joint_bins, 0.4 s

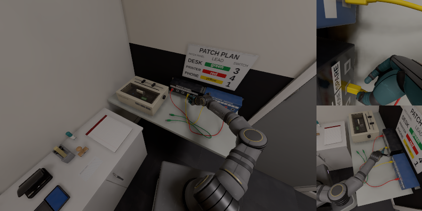R joints 43 81 73 77 106 -30 -4, 699 58 78, 83 54 -13, -11 -8 -99, 10, tips 12 23 104, 13 56 105, 5 36 62. Torso joints 523. Base. Camera 17 175 693, 65 14 -75, 21 -98 0

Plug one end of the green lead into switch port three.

130 119 142 128 135 85 52 31 128 128 128 128 128 128 128 128 128 128 128 128 128
